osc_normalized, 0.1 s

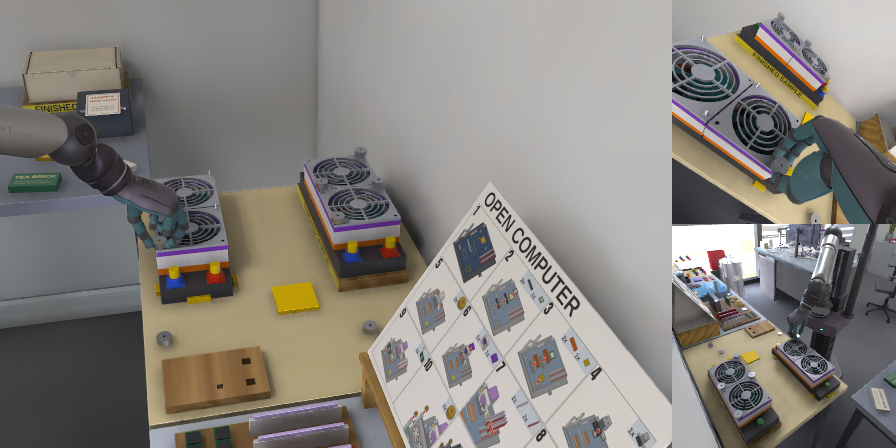R 448 121 98, -1 1 -100, 99 -12 -1, 15, tips 14 31 124, 23 62 125, 4 61 125, -10 43 56, -22 41 51. Base. Camera 246 -1001 848, 36 76 -54, 91 -41 2

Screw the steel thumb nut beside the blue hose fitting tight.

[0.000, 0.000, 0.000, 0.001, -0.001, -0.279, 0.99, 0.000, 0.000, 0.000, 0.000, 0.000, 0.000, 0.000, 0.000, 0.000, 0.000, 0.000, 0.000, 0.000, 0.000, 0.000, 0.000, 0.000, 0.000]
